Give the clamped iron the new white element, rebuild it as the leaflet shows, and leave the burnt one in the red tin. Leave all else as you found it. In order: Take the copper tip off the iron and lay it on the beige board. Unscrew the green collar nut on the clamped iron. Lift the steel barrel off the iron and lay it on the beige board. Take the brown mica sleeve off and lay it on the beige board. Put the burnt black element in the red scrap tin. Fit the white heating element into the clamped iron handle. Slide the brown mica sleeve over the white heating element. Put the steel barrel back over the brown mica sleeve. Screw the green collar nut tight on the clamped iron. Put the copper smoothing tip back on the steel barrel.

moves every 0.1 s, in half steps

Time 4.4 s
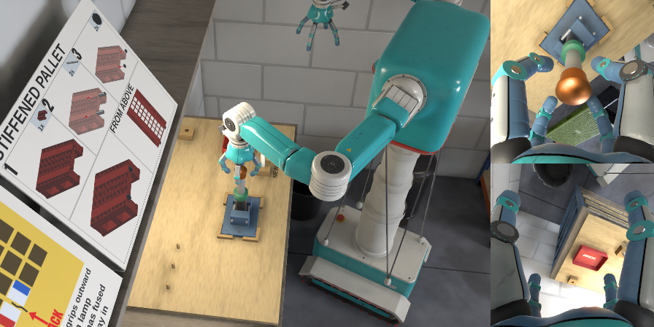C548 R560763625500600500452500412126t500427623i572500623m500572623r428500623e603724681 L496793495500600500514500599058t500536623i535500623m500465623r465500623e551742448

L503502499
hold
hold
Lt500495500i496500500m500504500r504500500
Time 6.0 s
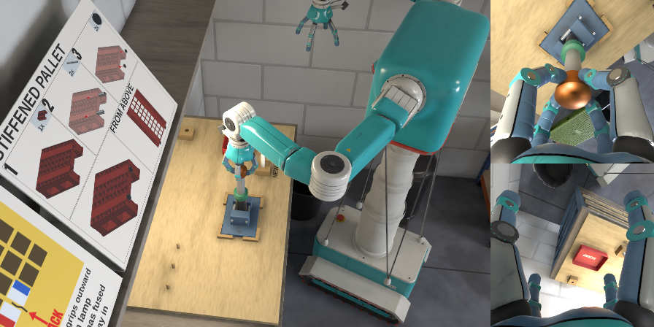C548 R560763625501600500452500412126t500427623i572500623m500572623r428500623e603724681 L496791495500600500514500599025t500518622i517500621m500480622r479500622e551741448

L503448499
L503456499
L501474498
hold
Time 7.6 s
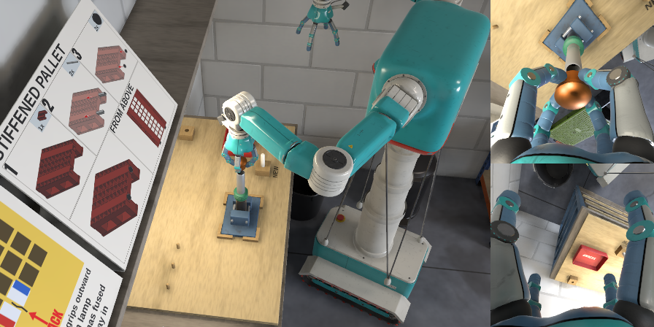C548 R560763625500600500452500412126t500427623i572500623m500572623r428500623e603724681 L496783495499600500514500599025t500518622i517500621m500480622r479500622e550738448

L489480517m498538469
L476502532m498538469
L467530546m498538469
L461554551i467500476m498538469
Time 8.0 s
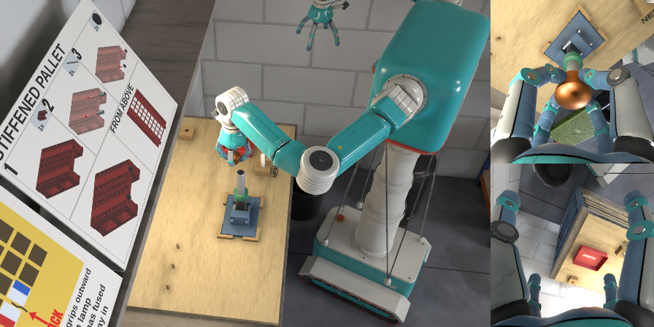C548 R560763625500600500452500412126t500427623i572500623m500572623r428500623e603724681 L490787503500600500514500599025t500518622i517500621m500480622r479500622e544744454

L462568554500502500500m498538469
L462574554500502500500t499473482m498538469
L463576552500500500500m498538469
L465578549t499473482m497538469
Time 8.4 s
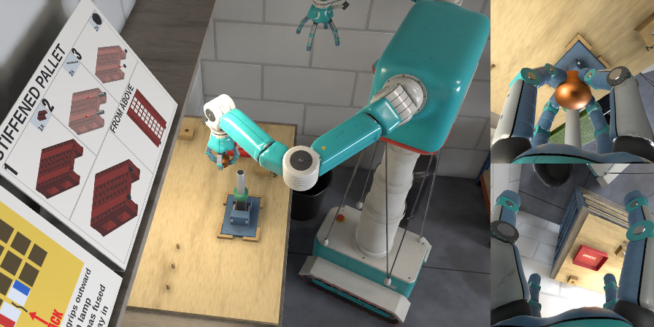C548 R560763625500600500452500412126t500427623i572500623m500572623r428500623e603724681 L482802513501600500514500599025t500518622i517500621m500480622r479500622e535756467

L466578547500500500500t499473482m497538469r539500466
L466580547t499473482i468500476m497538469
L467580546t499473482m497538469
L470582545t499473482m497538469
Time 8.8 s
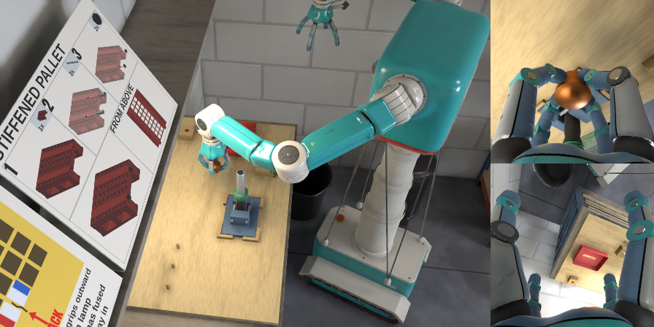C548 R560763625500600500452500412126t500427623i572500623m500572623r428500623e603724681 L473824525501600500514500599025t500518622i517500621m500480622r479500622e531765480

L472580542t499473482i468500477m497538469e489540572
L475578538500500500500t499473482m497538469e493536577
L481570528t499473482m497538469
L490558515t499473482m497538469
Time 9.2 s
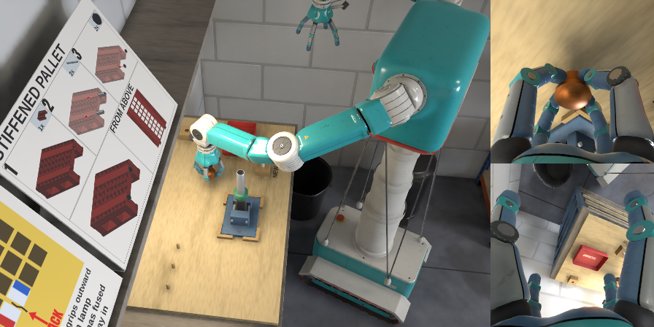C548 R560763625500600500452500412126t500427623i572500623m500572623r428500623e603724681 L468841532502600500514500599025t500518622i517500621m500480622r479500622e529772497

L497542505t499473482m497538469
L502530501t499473482m497538469
L503516499t499473482m497538469
Lt499473482m497538469
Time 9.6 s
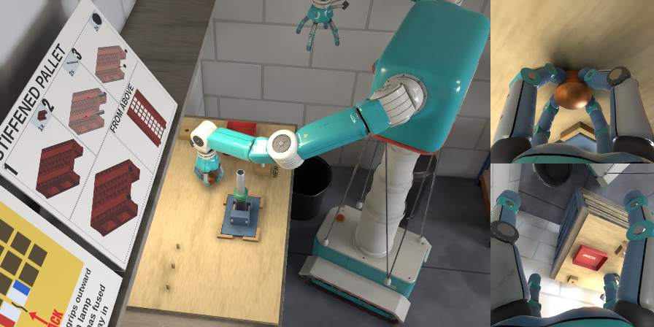C548 R560763625500600500452500412126t500427623i572500623m500572623r428500623e603724681 L467847532501600500514500599025t500518622i517500621m500480622r479500622e529775501

L501498498t499473482i468500478m497538469
Lt499473482m497538469
Lt499473482i469500478m497538469
Lt500485492i482500491m498523487r524500486
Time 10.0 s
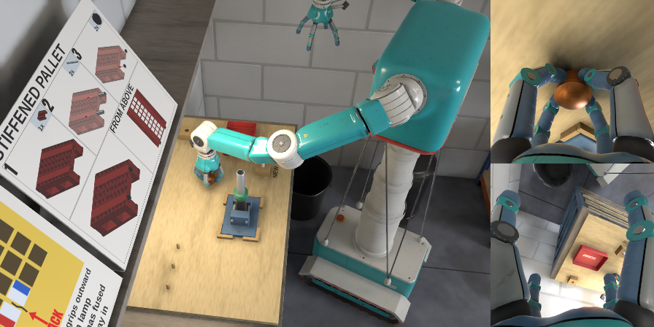C548 R560763625500600500452500412126t500427623i572500623m500572623r428500623e603724681 L467847532501600500514500599025t500518622i517500621m500480622r479500622e529775501

Lt500499500i499500500m500501500r501500500
Lt500501500i501500500m500499500r499500500
Lt500502500i502500500m500498500r498500500
Lt500503500i503500500m500497500r497500500
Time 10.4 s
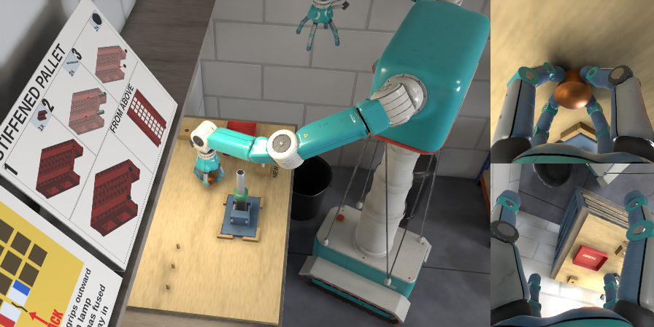C548 R560763625500600500452500412126t500427623i572500623m500572623r428500623e603724681 L467847532501600500514500599031t500521622i520500622m500477622r476500623e529775501

Lt500508500i509500500m500493500r493500500
Lt500514500i515500501m500487500r488500500
Lm500490500
Lt500507500
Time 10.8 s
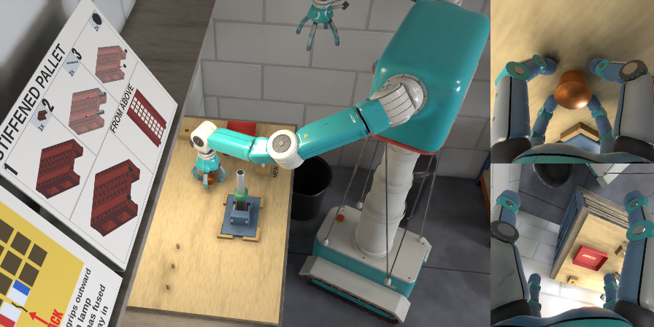C548 R560763625500600500452500412126t500427623i572500623m500572623r428500623e603724681 L467847532501600500514500599054t500534622i533500623m500466623r466500623e529775501

Lt500502501m500497501
L501486498
L501466498
L502446497500502500500
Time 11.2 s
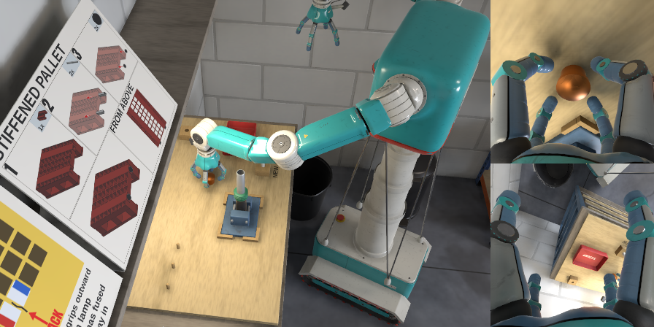C548 R560763625500600500452500412126t500427623i572500623m500572623r428500623e603724681 L467843532501600500514500599058t500535623i535500623m500464623r464500623e529774500

L505434496
L513426484500504500500t500501500i501500501
L522416471500510500500
L529410459500514500500t500502500i502500501m500499500r499500501
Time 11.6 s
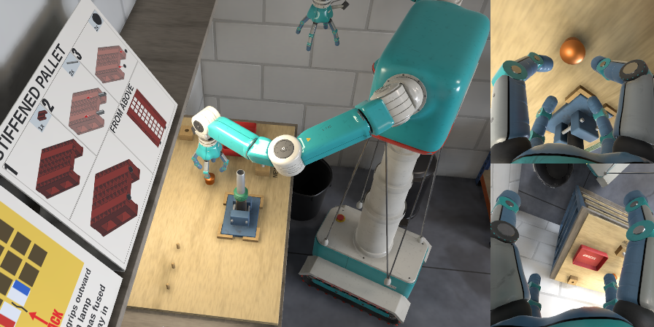C548 R560763625500600500452500412126t500427623i572500623m500572623r428500623e603724681 L471826528501600500520500598058t500536623i536500624m500464623r464500623e529768489

L533408454500518500500t500501500i501500500e513466429
L535408454500520500500t500502500i502500500m500498500r498500501e517468434
L535408454500522500500t500501500r499500500e517460437
L538410450500522500500t500502500m500498500r498500500
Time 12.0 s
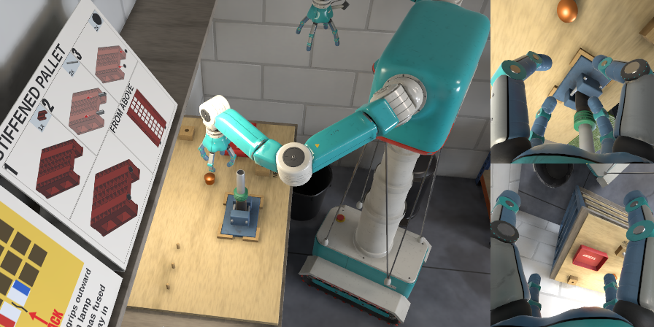C548 R560763625500600500452500412126t500427623i572500623m500572623r428500623e603724681 L478806518500600499535501594061t500538623i538500624m500463623r462500624e532760474

L540412447501522498500t500501500
L540412447501522498500t500501500i501500500
L541416445500522500500
L543424442500520500500
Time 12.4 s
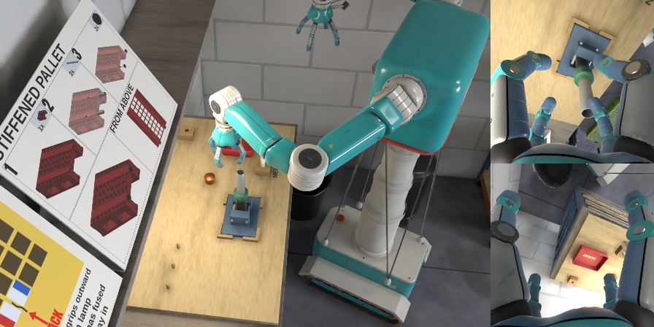C548 R560763625500600500452500412126t500427623i572500623m500572623r428500623e603724681 L487788506499600500550501586063t500539623i538500624m500462623r461500624e539748460

L545436439501516498500
L541462445501514498500m500499500
L533498457500510500500
L520534473500512500500
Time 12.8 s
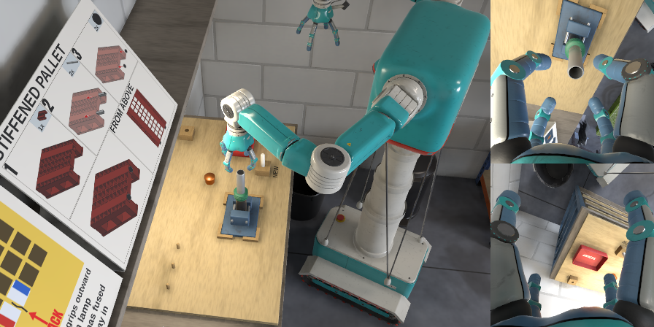C548 R560763625500600500452500412126t500427623i572500623m500572623r428500623e603725681 L495784496499600500559500581064t500539623i539500624m500461623r461500624e549737450

L509564487498520499500
L503578495498526506500
L504576498500530519500
L505562496501528534500e537492474
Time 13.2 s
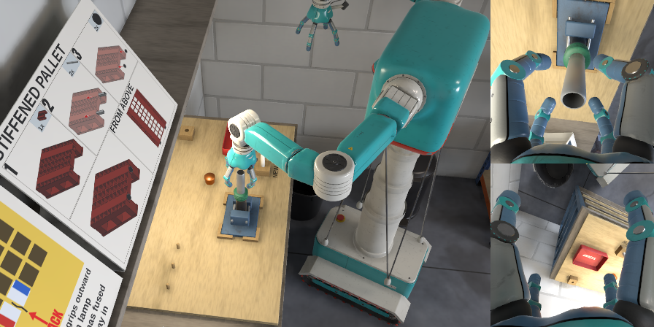C548 R560763625501600500452500412126t500427623i572500623m500572623r428500623e603725681 L496801495490600500574507567064t500539623i539500624m500461623r461500624e553740447

L506544494503522550500
L506534494505518558500e545428479
L504534498509518556500e533432490
L506538502512520551500e533488483
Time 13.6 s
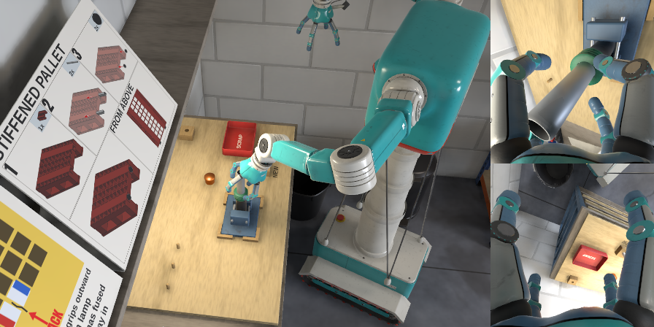C548 R560763625500600500452500412126t500427623i572500623m500572623r428500623e603724681 L496810494452587508574535557064t500539623i539500624m500461623r461500624e562728442

L507542500512522544500e545556468
L505542496508522527500e538564472
L502538497502520511500e519542486
L498522499
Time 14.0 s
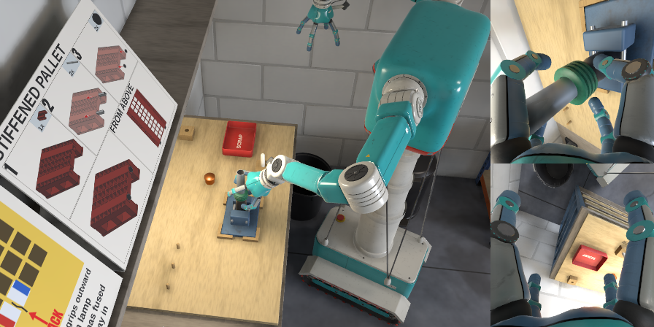C548 R560763625500600500452500412126t500427623i572500623m500572623r428500623e603724681 L497819495441578521576544548064t500539623i539500624m500461623r461500624e568738437

hold
L501498498
L504496498500500500500
L503496499
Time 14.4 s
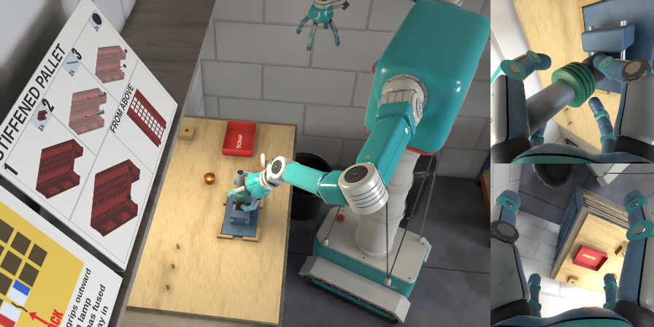C548 R560763625500600500452500412126t500427623i572500623m500572623r428500623e603724681 L497819495441578521576545547064t500539623i539500624m500461623r461500624e569739437

Lt500495500i494500500m500505500r506500500
L501498503500498500500t500488500i487500500m500512500r513500500
L503498502500496500500t500488500m500512500
L503500502500494500500t500487500i487500500m500513500r513500500
